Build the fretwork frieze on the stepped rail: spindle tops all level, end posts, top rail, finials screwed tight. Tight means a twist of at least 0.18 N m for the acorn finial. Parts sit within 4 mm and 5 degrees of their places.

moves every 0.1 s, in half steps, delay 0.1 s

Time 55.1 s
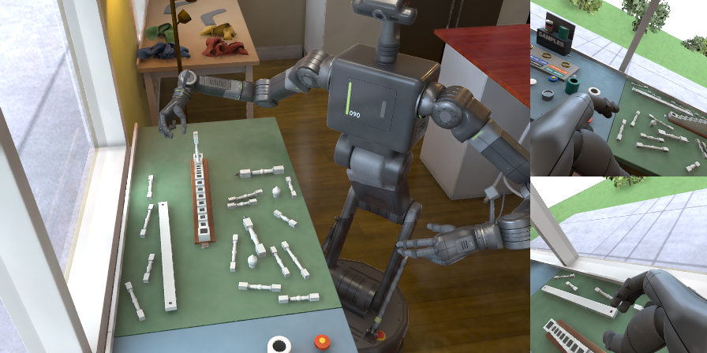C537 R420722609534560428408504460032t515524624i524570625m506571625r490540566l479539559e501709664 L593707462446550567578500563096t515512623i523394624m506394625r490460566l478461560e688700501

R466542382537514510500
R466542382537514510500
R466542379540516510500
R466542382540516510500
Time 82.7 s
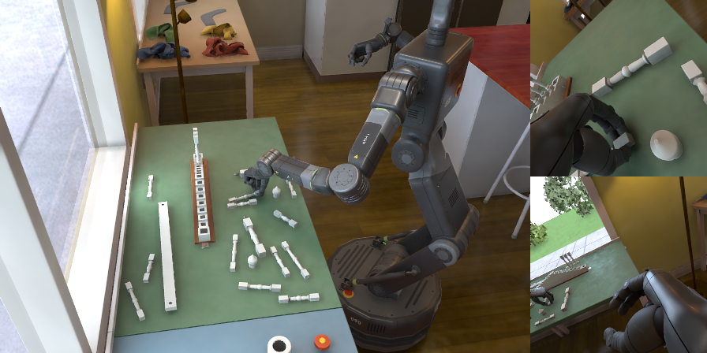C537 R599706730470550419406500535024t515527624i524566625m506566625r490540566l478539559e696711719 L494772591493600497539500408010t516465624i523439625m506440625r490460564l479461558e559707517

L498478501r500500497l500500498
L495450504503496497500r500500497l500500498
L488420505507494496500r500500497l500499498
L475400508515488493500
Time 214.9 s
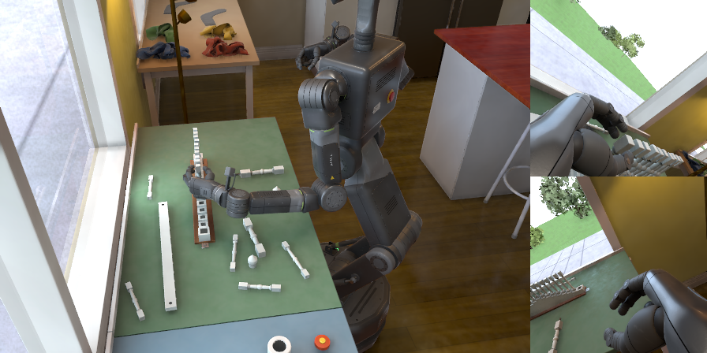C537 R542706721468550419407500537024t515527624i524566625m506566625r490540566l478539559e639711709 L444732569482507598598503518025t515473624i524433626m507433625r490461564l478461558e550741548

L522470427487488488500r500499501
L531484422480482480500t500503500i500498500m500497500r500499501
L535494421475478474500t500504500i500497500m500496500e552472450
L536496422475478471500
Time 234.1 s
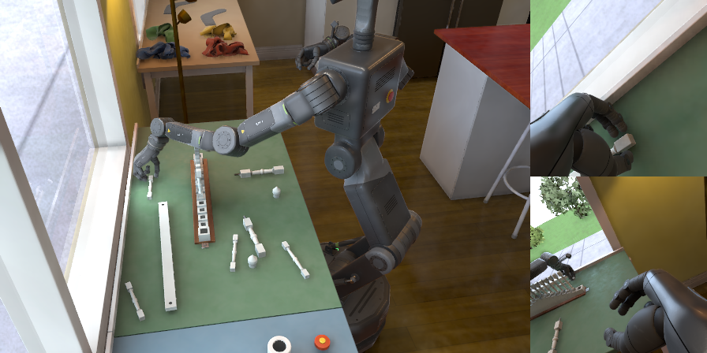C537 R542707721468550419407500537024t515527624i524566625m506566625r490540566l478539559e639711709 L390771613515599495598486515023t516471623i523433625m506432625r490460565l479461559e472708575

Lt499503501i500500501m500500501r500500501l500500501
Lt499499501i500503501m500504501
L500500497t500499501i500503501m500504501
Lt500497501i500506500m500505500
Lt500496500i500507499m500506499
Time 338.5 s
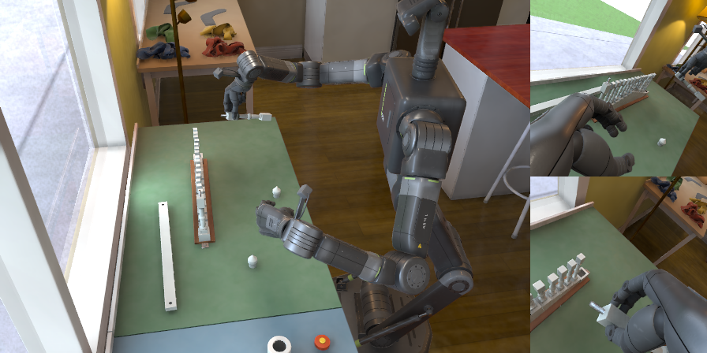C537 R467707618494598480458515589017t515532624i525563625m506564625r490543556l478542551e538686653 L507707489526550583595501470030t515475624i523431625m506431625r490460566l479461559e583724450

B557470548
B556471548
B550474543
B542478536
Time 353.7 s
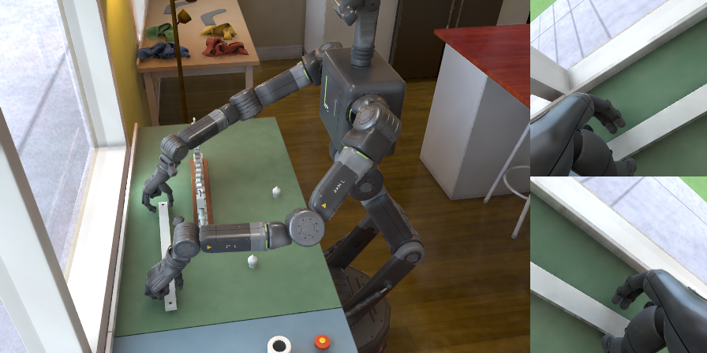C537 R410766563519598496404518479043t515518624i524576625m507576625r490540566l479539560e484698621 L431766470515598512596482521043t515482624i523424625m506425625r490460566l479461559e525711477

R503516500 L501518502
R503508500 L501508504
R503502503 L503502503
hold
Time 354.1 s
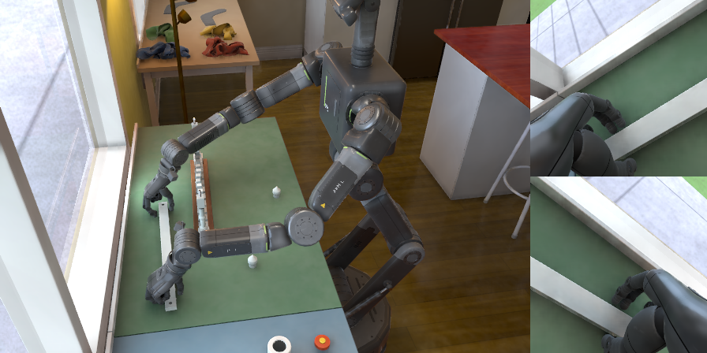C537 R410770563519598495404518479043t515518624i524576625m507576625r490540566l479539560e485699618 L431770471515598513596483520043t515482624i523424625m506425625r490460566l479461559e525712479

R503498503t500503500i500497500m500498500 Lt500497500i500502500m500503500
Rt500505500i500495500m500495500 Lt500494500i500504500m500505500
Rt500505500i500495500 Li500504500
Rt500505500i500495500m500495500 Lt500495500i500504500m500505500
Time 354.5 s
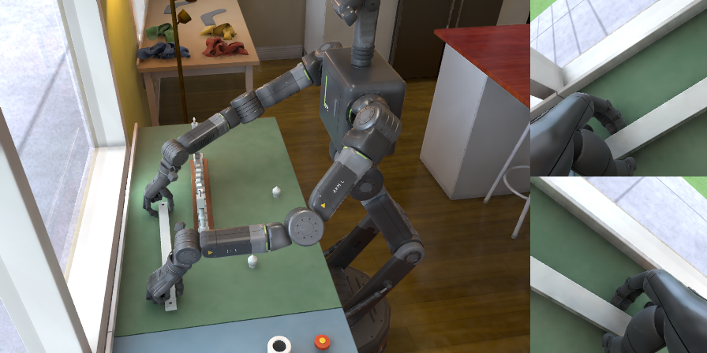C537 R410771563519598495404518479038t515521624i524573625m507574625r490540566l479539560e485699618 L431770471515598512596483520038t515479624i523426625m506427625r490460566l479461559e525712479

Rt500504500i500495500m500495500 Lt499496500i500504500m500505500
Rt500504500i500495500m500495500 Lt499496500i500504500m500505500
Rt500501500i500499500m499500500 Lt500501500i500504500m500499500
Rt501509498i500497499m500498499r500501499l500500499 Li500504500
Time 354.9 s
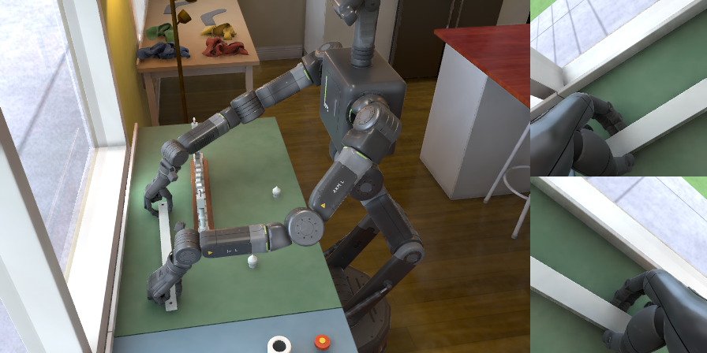C537 R410771563519598495404518479029t515524625i524568626m507568625r490540566l479539560e485699618 L431770471515598512596483520029t515476625i523431625m506432626r490460566l479461559e525712479

Rt502517495i499493498m500494498r500500497l501500497 Lt500495499i500501500m500503499
Rt502521494i499490497m500491497 Lt501486497i500503499m500507498r500499498l500500499
Rt502519494r500500497l501500497 Lt501479495i499506498m500510497r500500497l501500497
Rt502519494i499489497m499490496r500500497 Lt502478494i499509498m500510497
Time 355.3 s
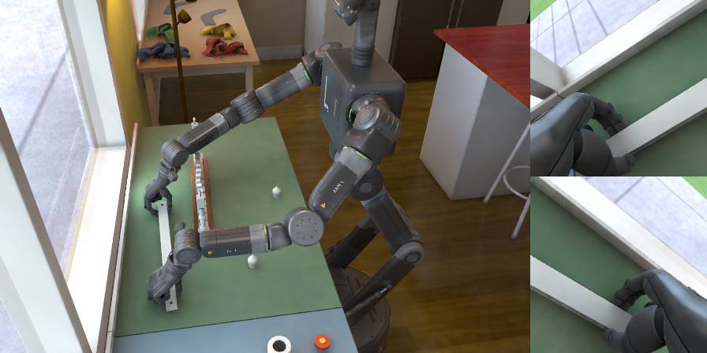C537 R410771563519598495404518479027t515527624i524568625m507569625r490540563l479539557e485699618 L431770471515598512596483521028t515475624i524432625m506432625r490460566l479461559e525712479

R503496503r500500497l500500498 L501496502t501480494r500500497l501500497
R503486503r500500497l500500498 L501486502m500511496r500500497
R503472503 L503474503i499509497l500500498
R502448506m500490497r500501498l500501498 L501448507r499500497l500500498
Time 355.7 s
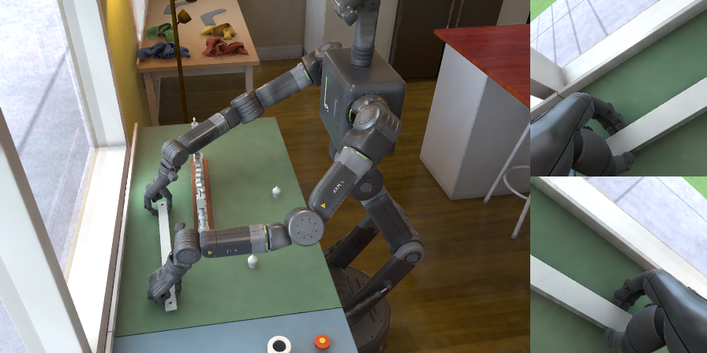C537 R410770563520598495404518479026t515527624i524568625m506568625r491540560l479539555e485699618 L431770471515598512596483520026t515473624i524432625m506432625r491460562l479461556e525712479

R503428513e485478547 L503428513
R506412532e483474567 L503410531r500499497l500499498
R511408551t501519495r499501499l500501498e486474583 L507406552
R514408566e493476587 L509406566
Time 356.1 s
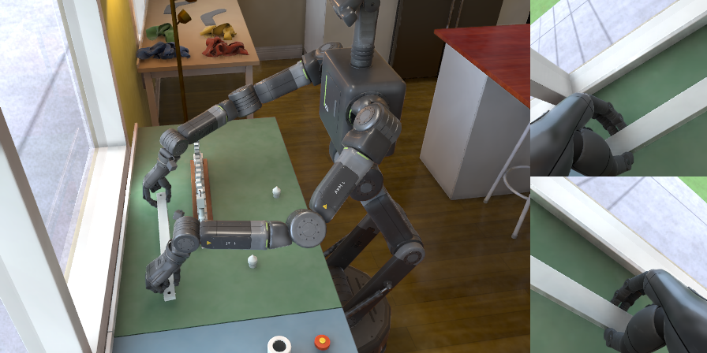C537 R410759565519598495404518479026t515527624i524568625m507568625r491541558l479540553e482696627 L431759473515598512596483521026t515473624i524432625m507433625r490460559l479460553e526711476

R514412572500502500500e497472586 L511412572499502498500m499511496r499499498l500499499
R515414576i498489497r500501499l500501499 L509414576
R513414578 L508416577
R516420581499502498500 L509420579502502499500t502481494r500498499l500499499
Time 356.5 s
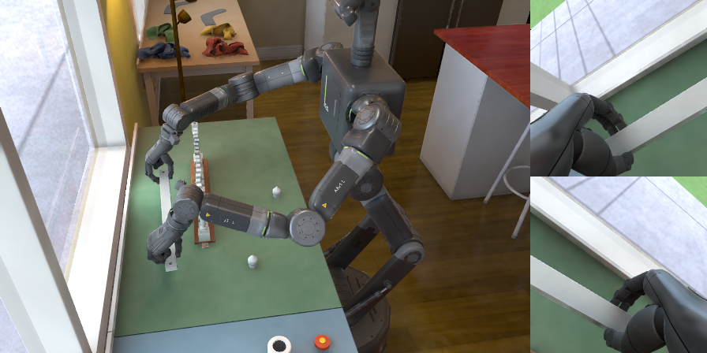C537 R413743578518598495403517480026t515527624i524568625m507568625r490542557l478541551e481691644 L432742485515598512596483520026t515473624i524433625m506433625r490459557l478459552e525710476

R516424584 L510422583
R518430590 L511430588502504499500
R518434595500502500500 L511436593500504500500
R519446599 L510446596
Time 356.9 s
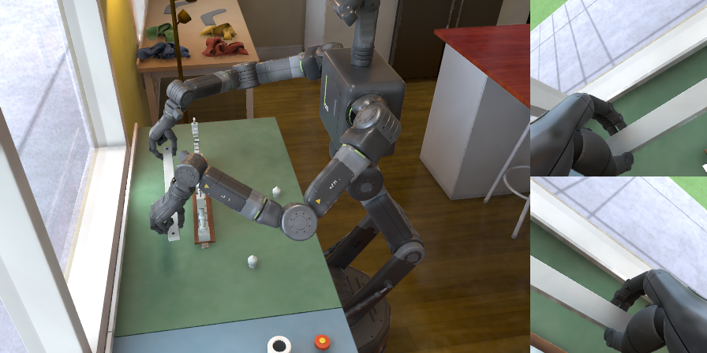C537 R415729593519598495403517481026t515527624i523568625m507568625r490542556l478542551e484686659 L434728500515598512597483519026t515474624i524433625m506433625r490457556l478458551e520708480

R520454601500502500500 L511452600500502500500
R521460603500502500500 L513458602502502499500
R522464604500504500500e539476571 L513464602500504500500
R528468605 L518468602
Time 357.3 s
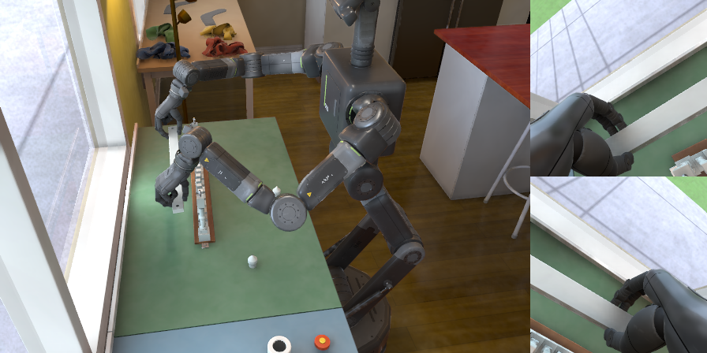C537 R418720612518598494403517483026t515527624i523568625m507568625r490542556l478542551e490683673 L435719519515598511597483517026t515474624i524433625m506433625r490457556l478458551e514707488

R537474600 L529476596500504500500e478490537
R555490577500502500500 L548490575502502499500e495498510
R565504549 L561504548e511510491
R559512521 L558514519
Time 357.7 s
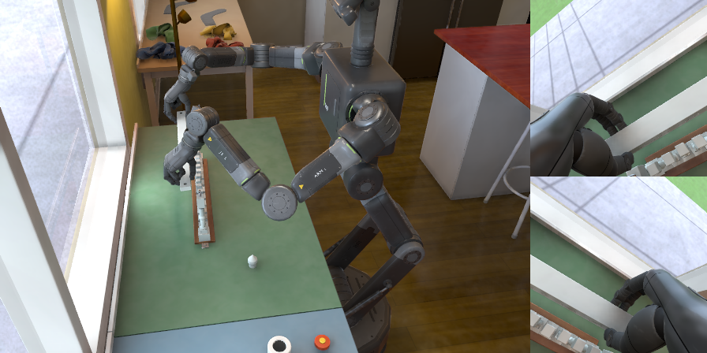C537 R424715631518598494403517484026t515527624i523568625m507568625r490542556l478542551e499679687 L440715537515598511597483515026t516474624i524433625m506433625r490457556l478458551e510705494

R542508506 L542510506
R521502500 L521506500
hold
hold
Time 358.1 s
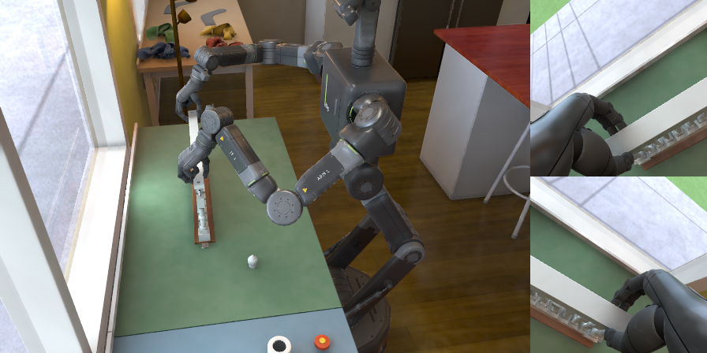C537 R433718634518598494403517485026t515527624i523568625m507568625r490542556l478542550e506679693 L448717540516598511597483515026t515474624i524433625m506433625r490457556l478458551e513709493

hold
L503496497
hold
hold
R503496495 L503498495
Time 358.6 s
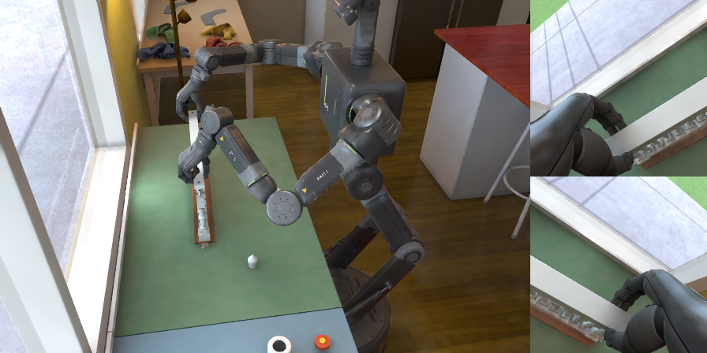C537 R433718634518598494403517485026t515527624i523568625m507568625r490542556l478542550e506679693 L448717540516598511597482515026t515474624i524433625m506433625r490457556l478458551e513709493

L502498493
hold
hold
L503498497
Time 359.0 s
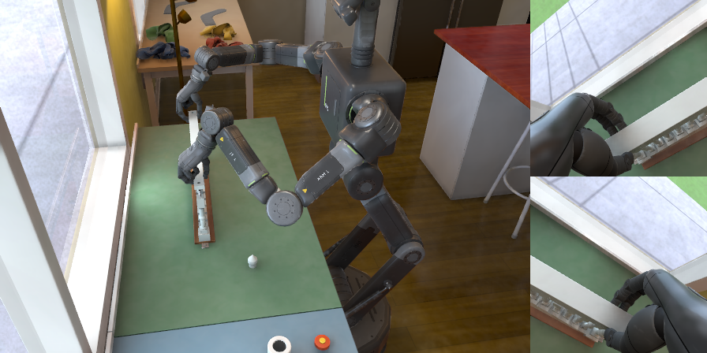C537 R433718633518598494403517485026t515527624i523568625m507568625r490542556l478542551e506679693 L448717540516598511597482515026t515474624i524433625m506433625r490457556l478458551e513709492

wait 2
R504500502498500501500 L503498500498500501500
R504502505498500504500 L503498503498500504500
R504504507497500505500 L502496506497500505500
R504504507497502505500 L502498506497502505500
R505506506497502505500 L502500506497502505500
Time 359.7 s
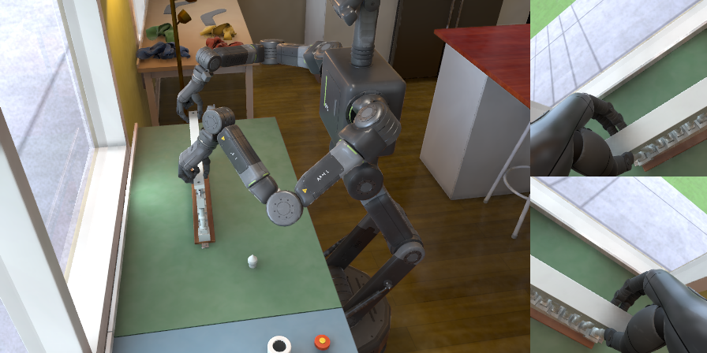C537 R433719634516598492402515485026t515527624i523568625m507568625r490542556l478542550e507679694 L448717540514599510598485515026t516474624i524433625m506433625r490457556l478458551e513709493

R504508505 L503502503497500505500
R504510502498500504500 L503506500
R502508499 L503508497
R502508499 L502508496
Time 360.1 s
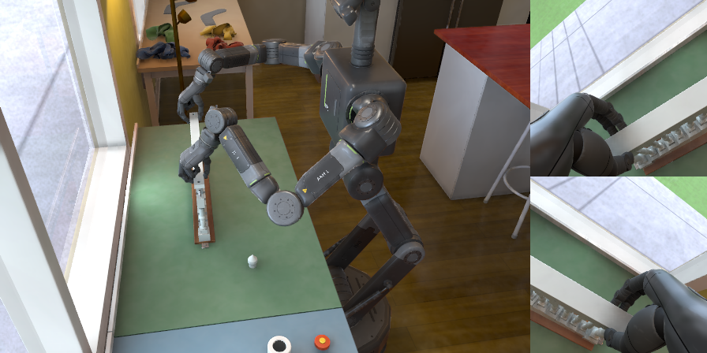C537 R433721635514599491402512485026t515527624i523568625m507568625r490542556l478542551e509680695 L448718541511599508598488515026t516474624i524433625m506433625r490457556l478458551e513709493

R503506497 L502506496
L502502496
R503504495t501518495m499489496r500501499 L502500493
R504504492 L502498490
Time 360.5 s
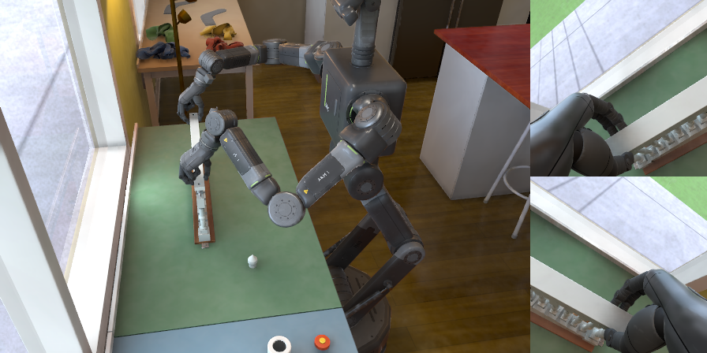C537 R433721635513599491402512485026t515527624i523568625m507568625r490542556l478542550e510680695 L448720541511599508598488515026t516474624i524433625m506433625r490457556l478458551e514710493

R504504489 L502496487
R505504488 L502496487
L504496489
R505504496502500499500 L503500495
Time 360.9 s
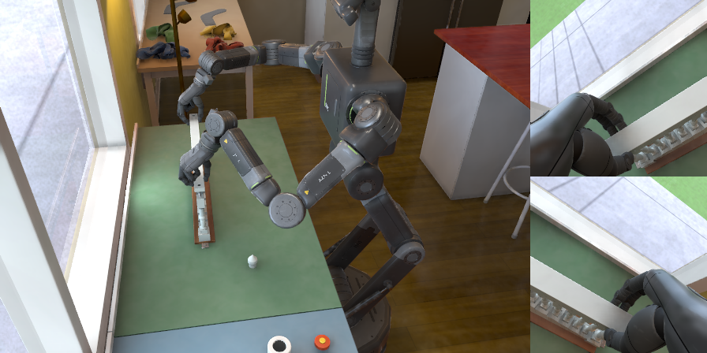C537 R433721633513599490402512485026t515527624i523568625m506568625r490543556l478542550e509680695 L448720539511599508598488515026t516474624i524433625m506433625r490457556l478458551e514710492

L503502497503500500500
R504506499503500500500 L502504496
R503506497503500500500 L502506496
L502506496503500500500
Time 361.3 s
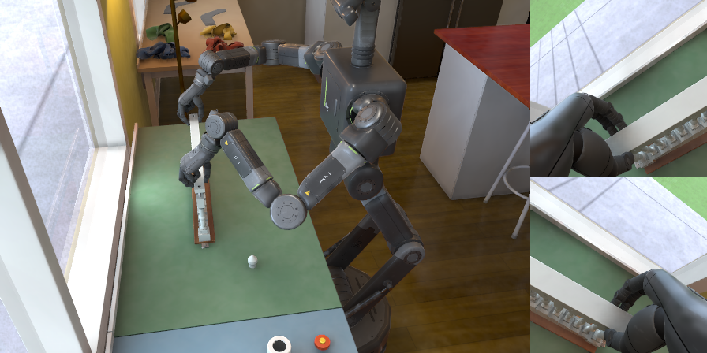C537 R434721633513599491402512485026t515527624i523568625m506568625r490543556l478542550e509680694 L448721539511599509598488514026t516474624i524433625m506433625r490457556l478458551e515711491

R504506499504500499500 L503508497
R504506499 L503506497
hold
Lt501481495m499512495
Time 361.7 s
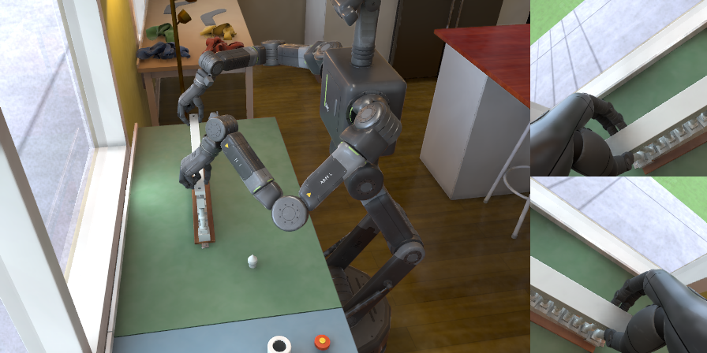C537 R434721633513599493402512485026t515527624i523567625m506568625r490543556l478542550e508681694 L448722539511599510598488514026t516473624i524433625m506433625r490457556l478458551e516712491

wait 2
R504502499 L502494496
R504498499 L500490497
R504492499 L500484497
R503486500 L503482497
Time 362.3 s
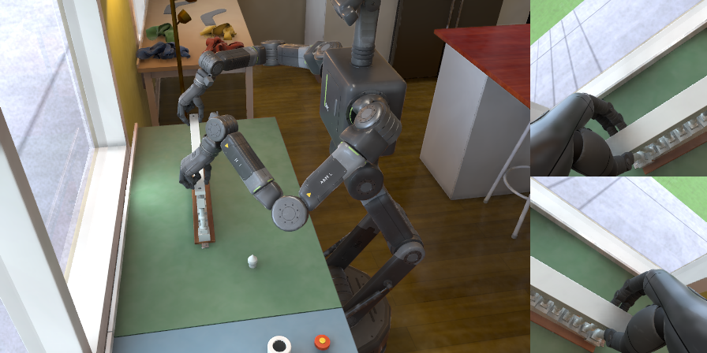C537 R434721633513599493402512485026t515527624i523567625m506568625r490543556l478542550e508680694 L448722539511599510598488514026t516474624i524433625m506433625r490457556l478458551e516712491

R502482499 L503480497
R502482499 L504484499
L503490497
hold
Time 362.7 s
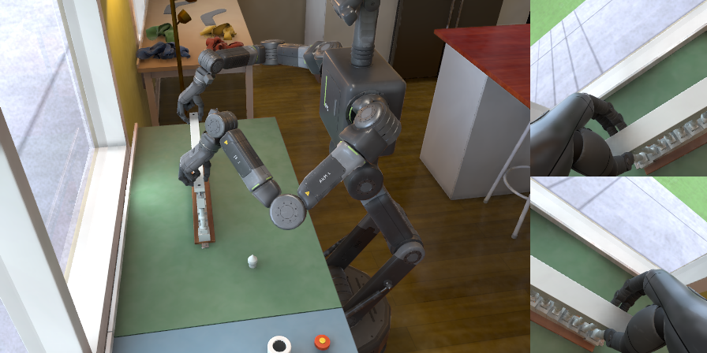C537 R434719633514599493402512485026t515527624i523567625m506568625r490543556l478542550e508680694 L448719539511599510598488514026t515474624i524433625m506433625r490457556l478458551e515711491

R503496500
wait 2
R502502499 L503502497
R502506499 L503506497
R502510499 L502510499
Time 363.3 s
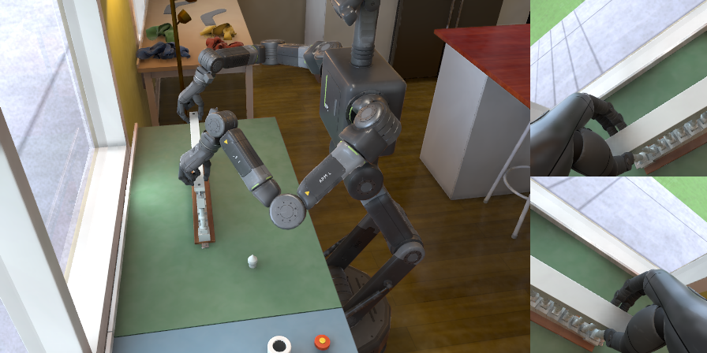C537 R434719633514599493402512485026t515527624i523567625m506568625r490543556l478542550e508680694 L448719539511599510598488514026t515474624i524433625m506433625r490457556l478458551e515710491

R503508500 L502510499
R503508500 L503510497
R503508500 L503508497
R502506499 L503506497
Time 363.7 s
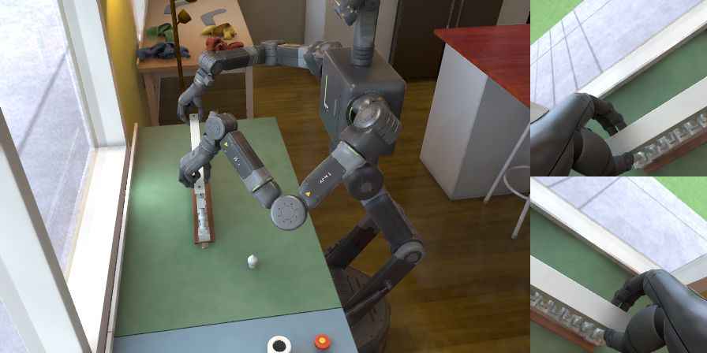C537 R434721633514599493402512485026t515527624i523567625m506568625r490543556l478542550e508680694 L448721539511599510598487514026t515474624i524433625m506433625r490457556l478458551e516711491

R502506499 L502504496500500500500
hold
R503506500500500497500
hold
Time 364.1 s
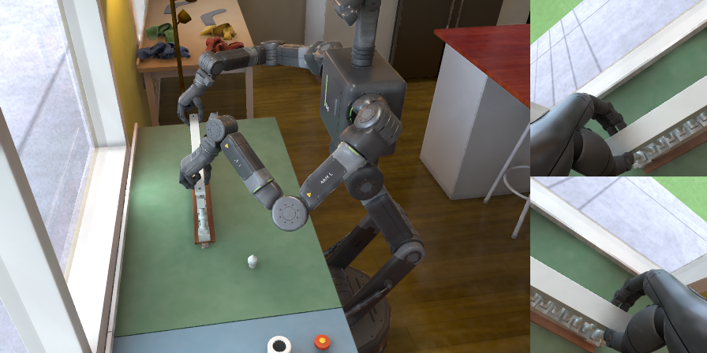C537 R433721633513599493402512485026t515526624i523567625m506567625r490543556l478542550e508681694 L448722539511599510598487514026t515474624i524433625m506433625r490457556l478458551e516712491

Rt500519494m500491496
R504506499
R504504499 L502494499
R504500499 L502490499
R504494499 L502486499
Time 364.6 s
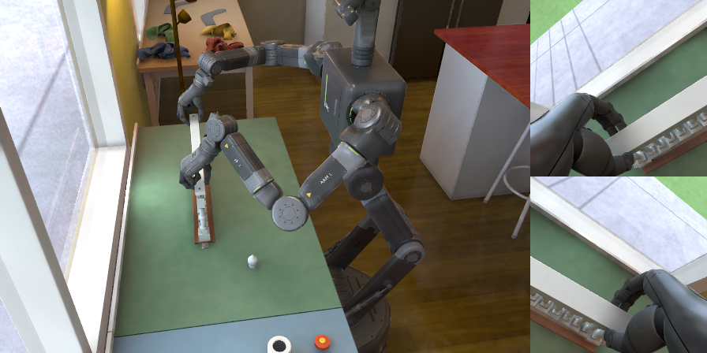C537 R433721633514599493402513485026t515526624i523567625m507567624r490543556l478542550e508681694 L448722539511599510598487514026t515474624i524433625m506433625r490457556l478458551e516712491

R504488499 L502482499
R504484499 L503480497
R503480497 L503482497
L503488497t500481495m500511496
